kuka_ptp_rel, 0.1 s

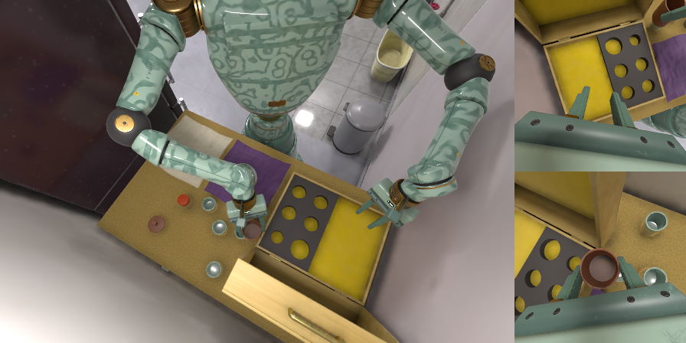R joints 78 32 -107 96 -159 67 -118, 536 -134 111, 51 5 -86, 10 -100 0, 61. L joints 76 43 -81 84 108 -75 -5, 556 192 200, 18 -36 -91, -90 -44 -1, 38. Torso joints 412. Base. Camera 656 -112 880, -38 2 -93, 12 99 -2

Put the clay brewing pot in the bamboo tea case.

R: PTP_REL {A1 -0.10, A2 -4.50, A3 0.33, A4 -4.27, A5 0.61, A6 1.11, A7 0.33}
R: GRIP(52.0)
